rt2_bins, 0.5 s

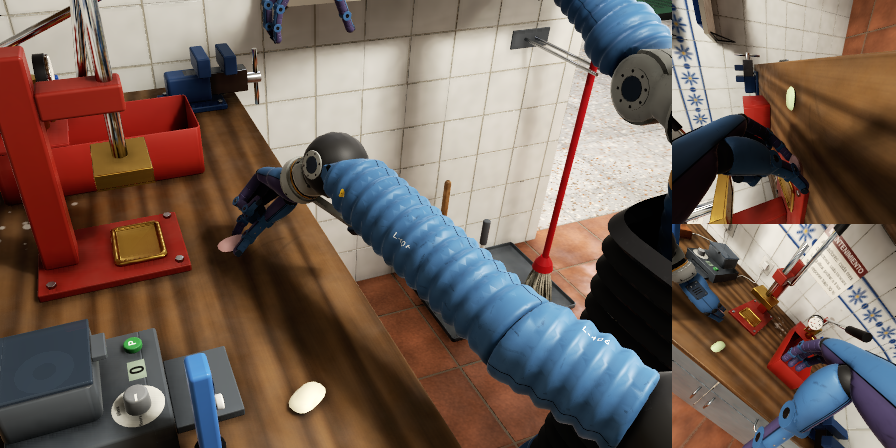R 609 -513 272, 0 0 -100, 100 0 0, 116, tips 15 -27 139, 23 111 142, 6 111 142, -11 111 137. L 821 -260 45, 65 -11 -75, 17 99 0, 18, tips 16 -16 144, 15 -63 142, 6 -36 74, -9 -34 63. Camera 969 517 602, -30 -77 -56, -93 36 1

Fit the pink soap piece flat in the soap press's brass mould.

0 128 128 128 128 128 128 0 128 128 128 128 128 128 128 128 128 128 128 128 190 75 129 128 128 137 249 128 127 128 128 130 128 128 128 126 128 128 127
